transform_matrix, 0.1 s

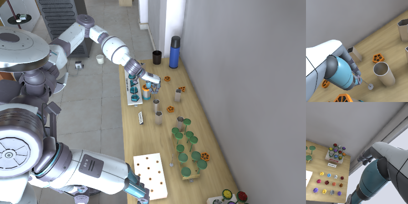R 407 -499 1447, 0 0 -100, 96 -27 0, 119, tips 21 -14 152, 30 130 154, 6 130 155. L 639 325 964, 10 0 -99, -99 0 -10, 0, tips 21 -47 153, 25 -66 155, 9 -54 86. Base. Camera 473 -688 1931, 10 68 -72, 99 -15 0
right matrix: 0.267 0.964 -0.003 0.407 0.964 -0.267 -0.001 -0.499 -0.002 -0.002 -1.000 1.447; gripper: 0.119; thumb: 0.021 -0.014 0.152; index: 0.030 0.130 0.154; middle: 0.006 0.130 0.155
left matrix: -0.005 -0.995 0.104 0.639 -1.000 0.005 0.001 0.325 -0.002 -0.104 -0.995 0.964; gripper: 0.000; thumb: 0.021 -0.047 0.153; index: 0.025 -0.066 0.155; middle: 0.009 -0.054 0.086
base: 0.000 0.000 0.000

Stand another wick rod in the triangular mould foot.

right matrix: 0.267 0.964 -0.003 0.406 0.964 -0.267 -0.002 -0.499 -0.002 -0.002 -1.000 1.447
left matrix: -0.004 -0.995 0.102 0.639 -1.000 0.005 0.002 0.325 -0.003 -0.102 -0.995 0.971; thumb: 0.022 -0.052 0.152; index: 0.025 -0.060 0.153; middle: 0.009 -0.054 0.084
